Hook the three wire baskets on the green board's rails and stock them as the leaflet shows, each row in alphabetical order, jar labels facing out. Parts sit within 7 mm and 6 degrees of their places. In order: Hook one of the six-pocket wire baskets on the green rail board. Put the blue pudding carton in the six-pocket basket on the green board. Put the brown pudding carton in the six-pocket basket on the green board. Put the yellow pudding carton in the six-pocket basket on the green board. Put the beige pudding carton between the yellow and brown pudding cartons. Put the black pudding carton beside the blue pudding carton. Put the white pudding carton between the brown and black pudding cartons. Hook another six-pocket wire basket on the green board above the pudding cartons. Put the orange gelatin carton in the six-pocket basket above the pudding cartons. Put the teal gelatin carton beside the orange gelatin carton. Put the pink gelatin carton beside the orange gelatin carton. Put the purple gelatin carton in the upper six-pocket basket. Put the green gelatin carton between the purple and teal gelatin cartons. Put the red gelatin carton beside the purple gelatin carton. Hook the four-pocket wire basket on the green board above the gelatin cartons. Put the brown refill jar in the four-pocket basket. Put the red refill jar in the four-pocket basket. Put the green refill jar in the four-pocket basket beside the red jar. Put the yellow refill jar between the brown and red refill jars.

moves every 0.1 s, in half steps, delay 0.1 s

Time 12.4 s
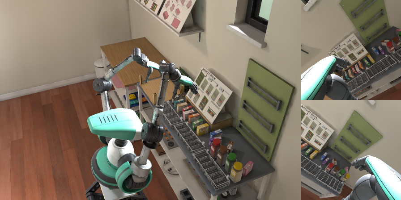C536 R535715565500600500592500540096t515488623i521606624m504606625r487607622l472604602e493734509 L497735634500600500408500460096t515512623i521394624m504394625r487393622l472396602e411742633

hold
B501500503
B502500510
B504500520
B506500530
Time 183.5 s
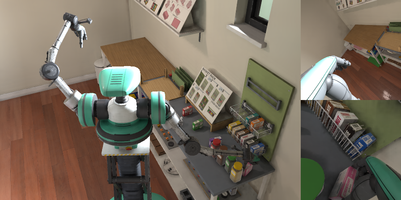C536 R646861561499600501573500568066t515490624i515600626m506543574r490540566l478539560e549798545 L385681666500600500499500400096t515512623i521394624m504394625r487393622l472396602e354685581

Ri500498500
Rt500504500i500497500
Rt500503500i500497500
Rt500503500i500496500
Rt500502500i500499500
Rt500509501i500492501m500500498r500500498l501501498
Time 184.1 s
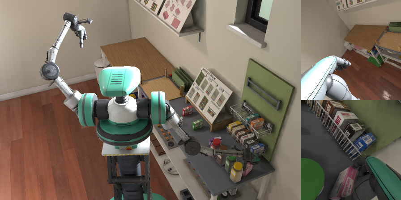C536 R646861561499600501573500568057t515498625i515596625m506543574r490540566l478539560e549798545 L385681666500600500499500400096t515512623i521394624m504394625r487393622l472396602e354685581

Rt500516502i500485502m500500497r500500497
Rt500517501i500483502m500500497r500500497l501500497
Rt500518500i501483501m500500497r500500497l501500498
Ri501483501m500500497r500500497l500500498
R500496500m500500497r500500497l500500498
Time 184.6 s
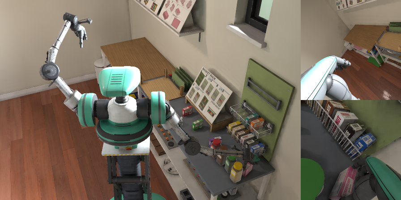C536 R646861561499600502573500568054t515500625i515594626m506544570r490540562l479539556e549798545 L385681666500600500499500400096t515512623i521394624m504394625r487393622l472396602e354685581

R500480500t501517501m500500497r500500497l500500498
R498458500
R492434503500504498500m500500497r500501497l500501498
R485414504502508498500
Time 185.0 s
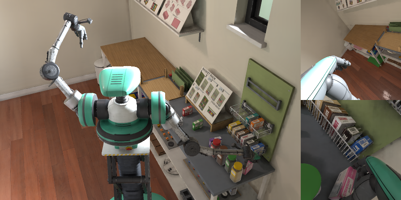C536 R646855561499600501573500568054t515500625i515594626m506544566r490540559l479540554e548798544 L385681666500600500499500400096t515512623i521394624m504394625r487393622l472396602e354685581

R479400508502510498500e470512483
R475392509502512498500m500501498r500501499l500501498e474510485
R473390509502514498500e479506486
R473390509502512498500
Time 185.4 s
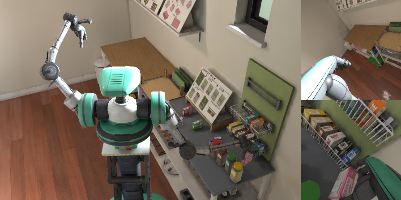C536 R641834563502600503579497562054t515500625i515594626m506544564r490542557l478541552e542801540 L385681666500600500499500400096t515512623i521394624m504394625r487393622l472396602e354685581

R473390509502512500500r499501499
R475388511502512500500
R477388511502512498500
R482388514502512498500
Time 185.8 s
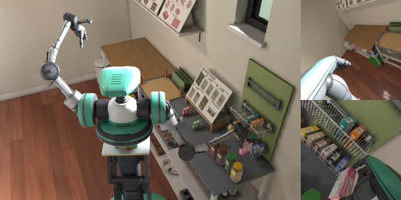C536 R636811564503600503584495554054t515500625i515594626m506545563r490542556l478541551e540800537 L385681666500600500499500400096t515512623i521394624m504394625r487393622l472396602e354685581

R490388519502512500500
R499390524502512500500
R517398528502512498500
R536410534500512498500
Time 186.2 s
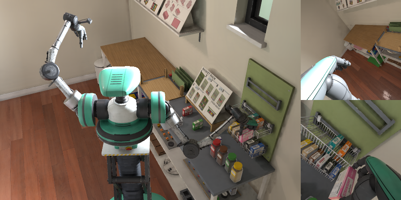C536 R634787568505600504589494546054t515500625i515594626m506545563r490542556l478541551e547794537 L385681666500600500499500400096t515512623i521394624m504394625r487393622l472396602e354685581

R556432538500510498500
R570456542500508498500
R580478541
R582494539500502498500
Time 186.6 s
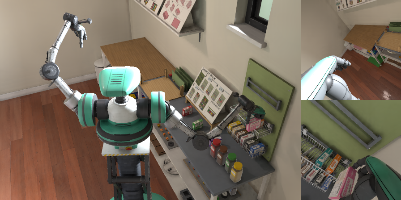C536 R647775577506600504592493540054t515500625i515594626m506545563r490542556l478541551e561783542 L385681666500600500499500400096t515512623i521394624m504394625r487393622l472396602e354685581

R569502532
R550504522
R527502511
hold
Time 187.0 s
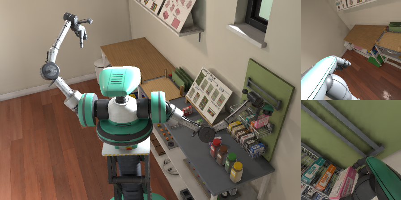C536 R660775583506600504592493539054t515500625i515594626m506545563r490542556l478541551e569775548 L385681666500600500499500400096t515512623i521394624m504394625r487393622l472396602e354685581

hold
hold
R510508503
R519520508
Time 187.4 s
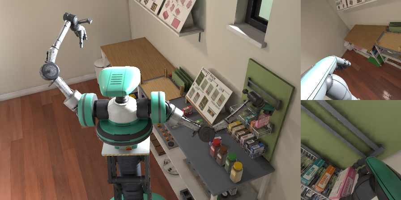C536 R660775583507600504592492539054t515500625i515594626m506545563r490542556l478541551e569774548 L385681666500600500499500400096t515512623i521394624m504394625r487393622l472396602e354685581

R519532508498502500500
R513542506
R506550503
R502550500
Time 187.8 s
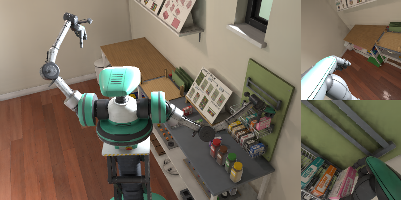C536 R664783584507600503592493538054t515500625i515594626m506545563r490542556l478541551e569775549 L385681666500600500499500400096t515512623i521394624m504394625r487393622l472396602e354685581

R500544500
R498538498
R498530500e491510491
R500522500
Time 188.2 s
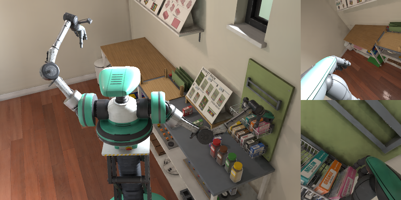C536 R664792584507600503592492538054t515500625i515594626m506545563r490542556l478541551e566779549 L385681666500600500499500400096t515512623i521394624m504394625r487393622l472396602e354685581

R500510500
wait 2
Rt500513501i500488501
R500500500t500504501i500496501
Rt500499500i500501500
Rt500499500i500501500
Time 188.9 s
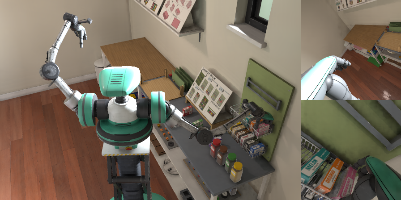C536 R664795584507600503592492538055t515499625i515594626m506545563r490542556l478541551e566780548 L385681666500600500499500400096t515512623i521394624m504394625r487393622l472396602e353684581

Rt500499500i500501500
Rt500498500i500502500
Rt500495500i500504500m500500502r500499501l500499501
Ri500505499m500499506r501497503l501498503
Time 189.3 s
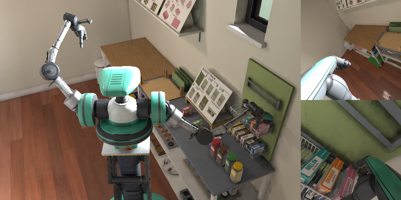C536 R664795584507600503592492538059t515497625i515597626m506545563r490542556l478541551e566780548 L385681666500600500499500400096t515512623i521394624m504394625r487393622l472396602e353684581

Rt500497499i500503499m500498507r500498506l500499504
Rm500499507
R500496500t500499500m500500505r500500503l501499505
R500484500t500499500r500500502l501499504
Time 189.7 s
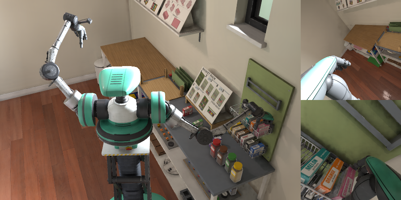C536 R664795584507600503592492538064t515492624i515600626m506543570r490540561l478540555e566780548 L385681666500600500499500400096t515512623i521394624m504394625r487393622l472396602e353684581

R502468502m500501502r500500502l501499504
R502452502r500500502
R496444500r500500502l500500501
R483446494r500500502
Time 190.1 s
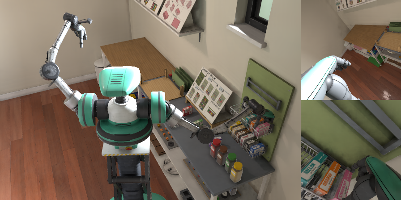C536 R665789584507600503592492538065t515491624i515599626m506544574r490540564l479539559e567778548 L385681666500600500499500400096t515512623i521394624m504394625r487393622l472396602e353684581

R467456486
R450468478500504500500
R445478474500506502500
R462488482
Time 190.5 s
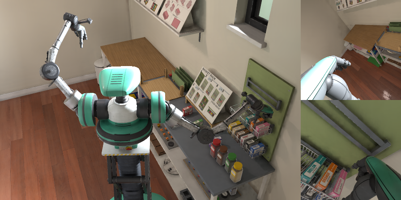C536 R658779582508600504592492537065t515491624i515599626m506544574r490540566l478539560e566778547 L385681666500600500499500400096t515512623i521394624m504394625r487393622l472396602e354684581

hold
hold
hold
hold
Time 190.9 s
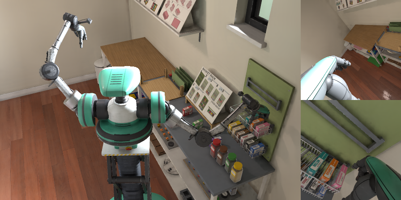C536 R653777579507600503593493536065t515491624i515599626m506544574r490540566l478539560e564780545 L385681666500600500499500400096t515512623i521394624m504394625r487393622l472396602e353684581

R498500500
R483496494498508500500t500506500i500498499
R456492483496522500500t500512500i500492499
R434494479494532499500t500512500i500493499e469526472
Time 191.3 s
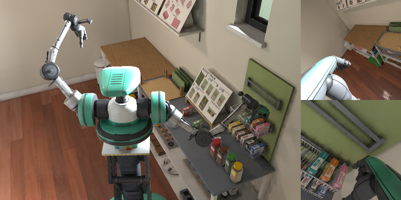C536 R652777579507600502594493534063t515493624i515598626m506544574r490540566l478539560e564781544 L385681666500600500499500400096t515512623i521394624m504394625r487393622l472396602e354684581

R425506486496536500500t500511500i500495499e465530472
R426520500496538502500t500512500i500493499
R432538515496538504500t500512500i500489500
R443548528496538504500t500509500i500489500
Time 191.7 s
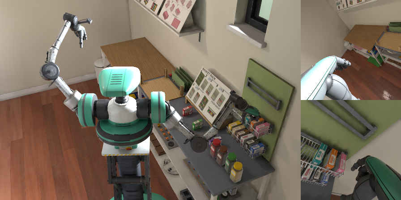C536 R637779576507600497599493509042t515509624i515588626m506544574r490540566l478539560e557787539 L385681666500600500499500400096t515512623i521394624m504394625r487393622l472396602e354685581

R450556537496538504500t500502500i500495500
R457560542496538504500t500502500i500496500
R463562544495536506500t501500500i500497500
R469556543495534506500t501507499i501491499m500500498r500501498l500501498
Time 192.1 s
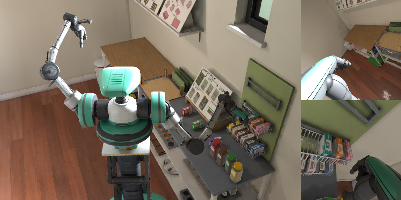C536 R626790583504600492598495481030t515516624i515578625m506544574r490540566l478539560e552793540 L385681666500600500499500400096t515512623i521394624m504394625r487393622l472396602e354685581

R476548538496530504500t500501500i500498500m500499500r500501500l501500500e508502521
R482540534498524502500i500502500m500500501r500500501e521472492
R484542538500526502500l500500501e549420459
R479554544500532504500i500502500e568388465
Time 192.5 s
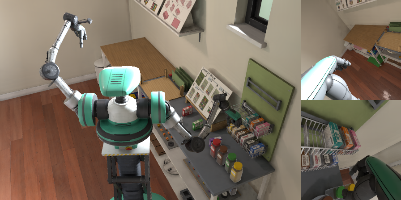C536 R620801591500599489592496460025t515519624i515574625m507543574r490540566l479539559e554792543 L385681666500600500499500400096t515512623i521394624m504394625r487393622l472396602e354684581

R475562547499536506500e570394504
R476564550499536506500e560420539
R476564552499538506500e548448558
R476562552499538506500e539464569
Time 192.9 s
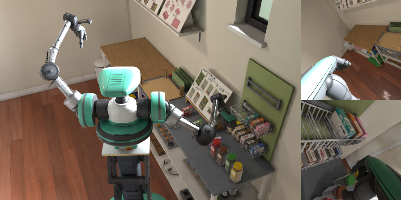C536 R615814600494599488579497439027t515518624i515576625m506544574r490540566l478539560e568771542 L385681665500600500499500400096t515512623i521394624m504394625r487393622l472396602e354685581

R476562552499538506500e532472576
R478562550499538506500e523482579
R479560546501536506500e514494574
R481556540502532504500
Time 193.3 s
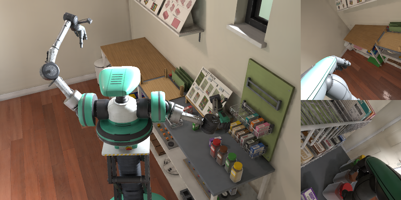C536 R610827611487598488558498419027t515518624i515576625m506544574r490540566l478539560e575765558 L385681666500600500499500400096t515512623i521394624m504394625r487393622l472396602e354685581

R484552534502530504500
R487556531502530504500
R487562531502532504500
R487562527502526504500
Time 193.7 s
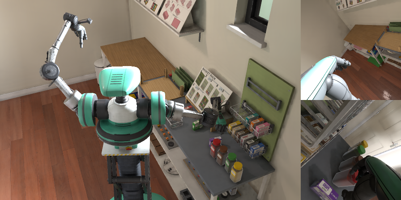C536 R607839619482598492537499407027t515518624i515576625m506544574r490540566l478539560e575766571 L385681666500600500499500400096t515512623i521394624m504394625r487393622l472396602e354685581

R490556517502516502500
R495538508
R498516502
hold
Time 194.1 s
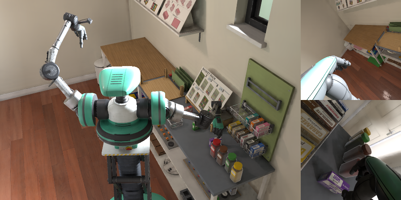C536 R604850623479598495524500403027t515518624i515576625m506544574r490540566l478539560e571777579 L385681666500600500499500400096t515512623i521394624m504394625r487393622l472396602e354685581

R500498500500500500500
hold
hold
R500502500
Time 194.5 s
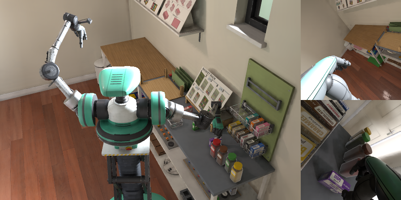C536 R604851623479598495525500403027t515518624i515576625m506544574r490540566l478539560e570777579 L385681666500600500499500400096t515512623i521394624m504394625r487393622l472396602e354685581

R500514500
R500530500
R500538500
R500538500500502498500
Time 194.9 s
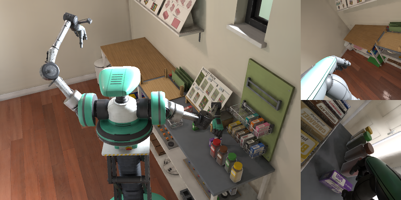C536 R604854623479598495525500403027t515518624i515576625m506544574r490540566l478539560e569779580 L385681666500600500499500400096t515512623i521394624m504394625r487393622l472396602e354685581

R500532500
R500522502
R500512500
R500504500
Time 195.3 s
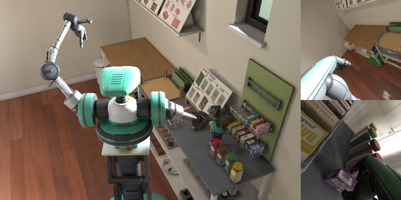C536 R604861623480598495524500403027t515518624i515576625m506544574r490540566l478539560e567782583 L385681666500600500499500400096t515512623i521394624m504394625r487393622l472396602e354685581

hold
hold
Rt500503500i500498500
Rt500506500i500495500
hold
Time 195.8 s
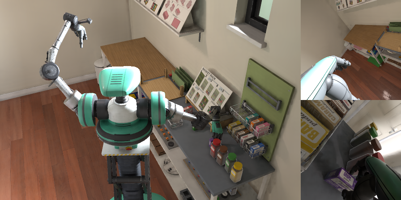C536 R604861623480598495524500403025t515519624i515575625m506544574r490540566l478539560e566782584 L385681666500600500499500400096t515512623i521394624m504394625r487393622l472396602e354685581

Rt500505500i500495500
Rt500504500i500495500
Rt500504500
Rt500504500i500495500
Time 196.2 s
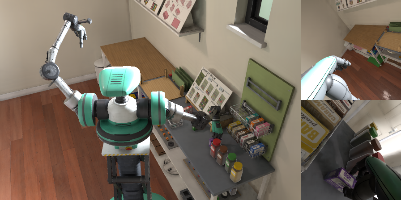C536 R604861623480598495524500403016t515526625i515569625m507544574r490540566l478539560e567782584 L385681666500600500499500400096t515512623i521394624m504394625r487393622l472396602e354685581

Rt500505500i500495500
Rt500502499i500498499
Rt500509498i501492498m500500498r500500498l501500499
Rt501515495i502486495m500500497r500500497l501500497
Rt501517495i502484495m500500497r500500497
Rt501517495i502483495m500500497r500500497l501500497
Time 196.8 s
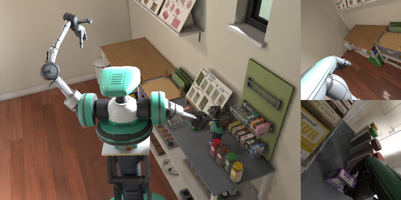C536 R605861623480598495524500403012t515529624i515566625m507544573r490540565l479539558e567782584 L385681666500600500499500400096t515512623i521394624m504394625r487393622l472396602e354685581

Rm500500497r500500497
R500496500m500500497r500500497l500500498
R500480500m500500497r500500497l500500498
R502460500
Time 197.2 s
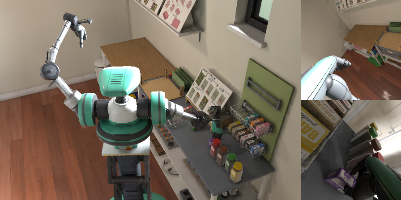C536 R604861623480598495524500403011t515529624i515566625m507544569r490540561l479539555e567782584 L385681666500600500499500400096t515512623i521394624m504394625r487393622l472396602e354685581

R502436500500498500500m500500497r500501497l500501498e525464477
R502424500500494502500e529454475
R504434500500482502500m500500497l500501498
R502452500500470500500
